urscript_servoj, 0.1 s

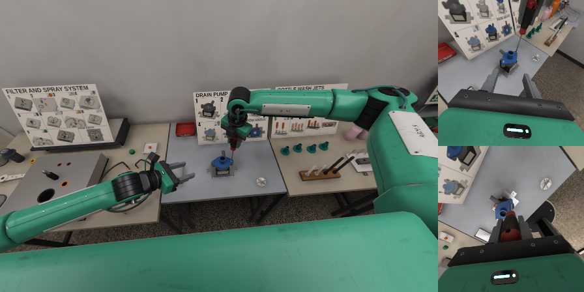R joints 82 34 -94 107 -99 83 116, 537 -109 1099, 0 0 -100, -68 -74 0, 33. L joints 31 58 -68 133 -155 30 29, 438 90 1074, 48 -72 -50, -83 -56 1, 55. Torso joints 840. Base. Head -5 53. Camera 130 -6 1623, 60 -6 -80, -9 -100 0
servoj([1.4376, 0.5941, -1.6461, 1.8659, -1.7253, 1.4552, 2.0289]) # right
rq_move(179) # right
servoj([0.5460, 1.0167, -1.1944, 2.3242, -2.7114, 0.5304, 0.5000]) # left
rq_move(127) # left
set_torso([0.840])
set_base([0.000, 0.000, 0.0000])
set_head([-0.0940, 0.9198])

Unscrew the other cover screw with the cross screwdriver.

servoj([1.4365, 0.5955, -1.6559, 1.8706, -1.7368, 1.4445, 1.9125]) # right
rq_move(255) # right
servoj([0.5467, 1.0163, -1.1947, 2.3236, -2.7106, 0.5306, 0.4997]) # left
set_base([0.000, 0.000, -0.0002])
set_head([-0.0967, 0.9180])
